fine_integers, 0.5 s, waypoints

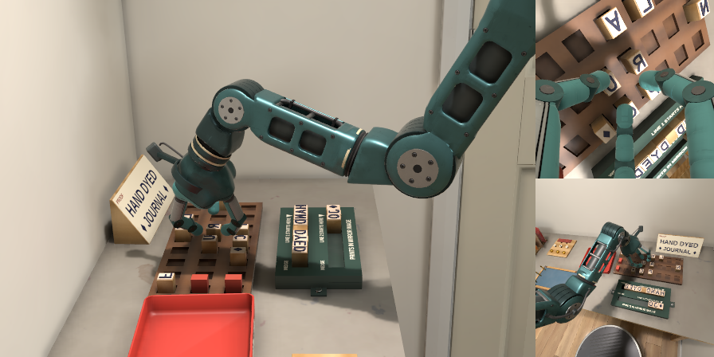R 412 -381 66, -19 -46 -86, -97 -6 25, 35, tips 0 -26 153, 22 13 153, -23 13 153. Camera 713 736 601, -31 -87 -37, -94 35 -3
41179,-38060,6582,19732,-17444,2291,3484,0,-2566,15258,2194,1267,15270,-2267,1309,15258

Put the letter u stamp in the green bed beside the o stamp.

41686,-38078,6150,19725,-17451,2307,3491,0,-2495,15259,2219,1293,15281,-2242,1300,15256
